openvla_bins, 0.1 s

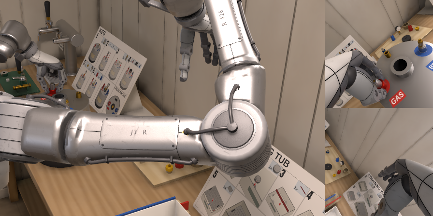R 78 -94 1105, -3 88 48, 62 -36 70, 104, tips 9 -10 133, 25 112 135, 7 113 135, -11 113 131. L -382 -65 1689, -4 88 48, -93 14 -33, 17, tips 16 -35 134, 26 -68 135, 6 -68 135, -11 -45 62. Base. Camera 980, 3 -88 -48

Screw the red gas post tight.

128 128 128 128 128 128 255 128 128 128 128 128 128 128 128 128 128 128 128 128 128 129 127 144 136 4 128 128 128 128 128 128 128 128 128 128 128 128 128 128 128
